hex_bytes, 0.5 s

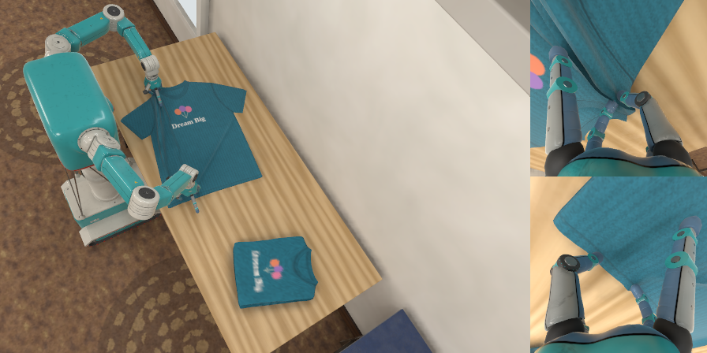R -87 1663 744, 0 100 0, 86 0 51, 59, tips 0 -37 123, 92 0 113, 0 36 123, -96 0 108. L -311 1643 1303, 1 100 -1, -86 0 -51, 2, tips 0 6 123, 84 0 118, 0 -10 122, -75 0 121. Base. Camera 1691, 15 88 46, 99 -16 0

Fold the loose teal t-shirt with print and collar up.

8388158B0800800800863800800800800800800800800800800800800800800800800800800FFF800800800800800800800800800800800800800800800
